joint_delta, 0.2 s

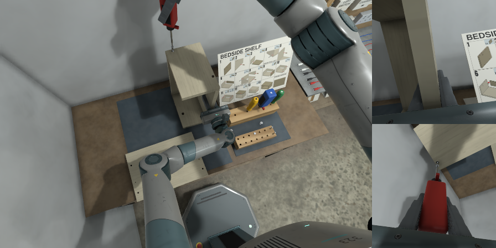R joints 94 0 -64 44 77 -84 -8, 832 72 1371, 29 35 -89, -77 63 -1, 42. L joints 48 7 -99 81 -42 -84 -72, 706 -51 1030, 100 0 0, 0 -100 0, 18. Torso joints 929. Base. Camera 292 183 1810, 33 -11 -94, -31 -95 0

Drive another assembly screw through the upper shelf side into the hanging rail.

R492500497500496507506490 L500501501502501501500482
